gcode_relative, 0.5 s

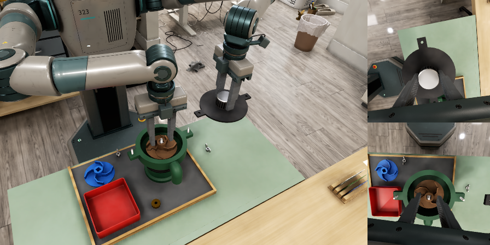R 640 -3 165, 0 0 -100, 12 99 0, 45. L 624 227 214, 0 0 -100, 100 -5 0, 54. Base. Camera 1121 -231 781, -59 37 -72, 49 87 5

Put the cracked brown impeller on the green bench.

T1 G91 G1 X-0.7 Y-0.1 Z-7.6 A-0.2 B0.0 C0.0 S16.8
T2 G91 G1 X0.0 Y0.0 Z0.0 A0.0 B0.0 C0.0 S43.8
